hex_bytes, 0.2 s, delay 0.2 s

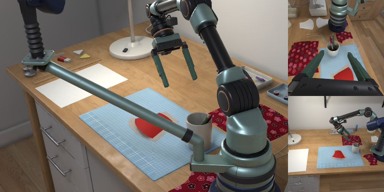R 51 665 1255, 26 70 -66, -93 0 -36, 80. Camera 1578, -4 49 87, 100 8 0

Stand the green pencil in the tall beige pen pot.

800800800800800800000
